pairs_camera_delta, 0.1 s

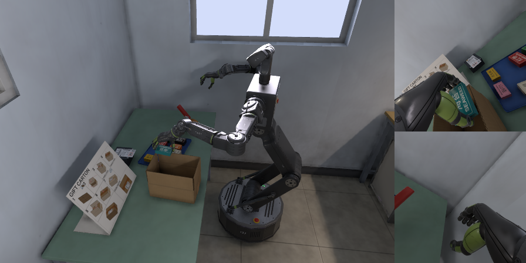R 65 -354 2067, -34 70 62, -88 -47 5, 50, tips 15 14 125, 21 80 126, 4 79 125, -12 80 122, -27 81 110. L -184 91 1524, -12 80 59, 96 23 -13, 85, tips 15 3 125, 21 -98 126, 4 -97 125, -13 -97 121, -28 -94 107. Base. Camera 1177, -1 -82 -57

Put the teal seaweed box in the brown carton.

R: position x=+0 y=+0 z=+0 grip=+1 thumb thumb_x=+0 thumb_y=+0 thumb_z=+0 index index_x=+0 index_y=+0 index_z=+0 middle middle_x=+0 middle_y=+1 middle_z=+0 ring ring_x=+0 ring_y=+0 ring_z=+0 | L: position x=+10 y=+36 z=-3 rotation rx=-0.4 ry=-0.2 rz=-0.6 grip=-15 thumb thumb_x=+0 thumb_y=-11 thumb_z=+1 index index_x=+0 index_y=+4 index_z=+1 middle middle_x=+0 middle_y=+5 middle_z=+0 ring ring_x=+0 ring_y=+2 ring_z=+0 little little_x=+0 little_y=+0 little_z=+0 | base forward=+0 left=+0 turn_left=+0.0
